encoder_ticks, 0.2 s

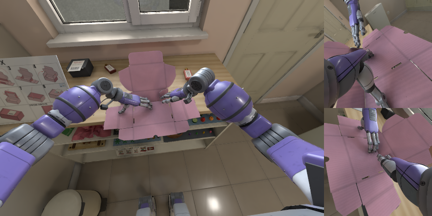R joints 46 34 -38 105 45 -80 1, 451 -127 908, -14 -13 -98, 74 64 -19, 31, tips 55 104 74, 28 147 92, 4 153 103, -18 145 98. L joints 60 32 -56 73 87 -64 -64, 487 98 856, 1 -2 -100, -7 100 -2, 96, tips 15 37 105, 21 -130 107, 4 -132 107, -13 -131 104. Torso joints 506. Base. Head -6 54. Camera 110 -8 1391, 58 -6 -81, -10 -99 0
2566,2433,1612,3238,2564,1133,2056,31,55,104,74,28,147,92,4,153,103,-18,145,98,2732,2411,1405,2880,3033,1322,1319,96,15,37,105,21,-130,107,4,-132,107,-13,-131,104,506,0,0,2048,1980,2664

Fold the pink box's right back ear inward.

2531,2394,1606,3250,2467,1164,2158,30,55,104,74,27,144,96,5,153,102,-18,145,98,2740,2396,1380,2859,2997,1316,1344,96,14,32,109,21,-130,107,2,-106,119,-13,-131,104,505,0,0,2048,1980,2664
